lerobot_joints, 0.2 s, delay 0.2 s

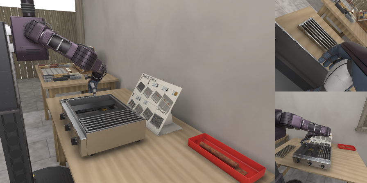R joints 58 59 -91 117 88 -43 -45, 342 -113 153, -1 0 -100, -5 100 0, 56, tips 13 5 104, 18 74 106, 4 74 105, -10 74 103, -23 76 91. Torso joints 811. Base. Camera 2 -1234 537, 49 82 -31, 86 -51 3
{"j1.pos": 57.9, "j2.pos": 59.4, "j3.pos": -90.8, "j4.pos": 117.2, "j5.pos": 88.2, "j6.pos": -43.3, "j7.pos": -45.1, "grip.pos": 70, "thumb_x.pos": 12.6, "thumb_y.pos": 5.0, "thumb_z.pos": 104.4, "index_x.pos": 17.8, "index_y.pos": 73.8, "index_z.pos": 105.5, "middle_x.pos": 3.5, "middle_y.pos": 73.9, "middle_z.pos": 105.3, "ring_x.pos": -10.5, "ring_y.pos": 74.4, "ring_z.pos": 102.6, "little_x.pos": -23.3, "little_y.pos": 76.1, "little_z.pos": 91.4, "t1.pos": 810.6, "forward.pos": 0.0, "left.pos": 0.0, "turn_left.pos": 0.0}

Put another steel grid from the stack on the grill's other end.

{"j1.pos": 57.7, "j2.pos": 41.3, "j3.pos": -90.9, "j4.pos": 116.4, "j5.pos": 70.8, "j6.pos": -46.6, "j7.pos": -20.8, "grip.pos": 70, "thumb_x.pos": 12.7, "thumb_y.pos": 5.2, "thumb_z.pos": 104.4, "index_x.pos": 17.8, "index_y.pos": 73.6, "index_z.pos": 105.5, "middle_x.pos": 3.5, "middle_y.pos": 74.3, "middle_z.pos": 105.4, "ring_x.pos": -10.4, "ring_y.pos": 74.2, "ring_z.pos": 102.6, "little_x.pos": -23.3, "little_y.pos": 75.7, "little_z.pos": 91.4, "t1.pos": 810.7, "forward.pos": 0.0, "left.pos": 0.0, "turn_left.pos": 0.0}
